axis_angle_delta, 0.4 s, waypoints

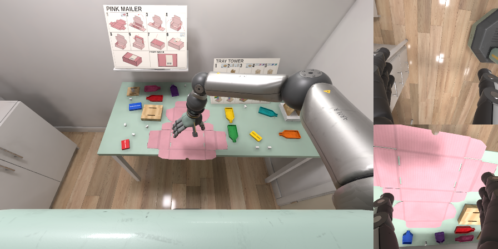R 541 -9 986, 7 12 -99, -21 97 10, 126, tips 0 -75 145, 23 74 147, 0 74 147, -23 74 147. L 80 655 942, 0 0 -100, 0 -100 0, 126, tips 0 76 145, 23 -74 147, 0 -74 147, -23 -74 147. Base. Head 0 56. Camera 125 2 1654, 56 0 -83, 0 -100 0

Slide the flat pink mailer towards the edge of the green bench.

right position: 0.3 -6.2 2.2; rotation: -0.45 0.30 -0.84 14.9; index: 0.0 0.0 0.0; middle: 0.0 0.0 0.0; ring: 0.0 0.0 0.0
left position: 0.0 0.0 0.0; rotation: 0.84 -0.55 -0.04 0.1
base: 0.0 0.0 0.0
